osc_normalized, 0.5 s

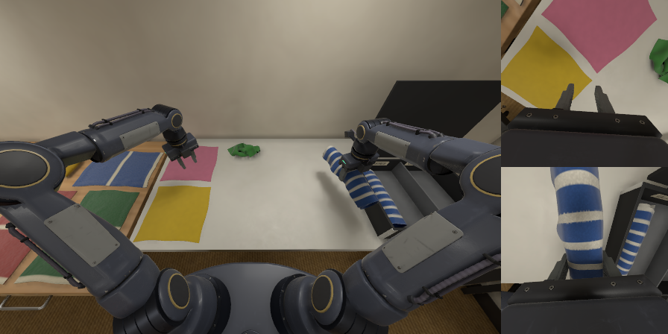R 462 -392 166, 4 -14 -99, 25 -96 14, 56. L 516 254 182, 9 0 -100, 64 -76 6, 40. Base. Head 0 49. Camera 51 0 687, 66 0 -75, 0 -100 0

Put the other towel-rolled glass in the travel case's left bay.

[-0.106, -0.661, -0.002, -0.002, -0.001, -0.296, 0.04, 0.000, -0.002, 0.000, 0.000, 0.000, 0.000, 0.28, 0.000, 0.000, 0.000, 0.000, 0.000]
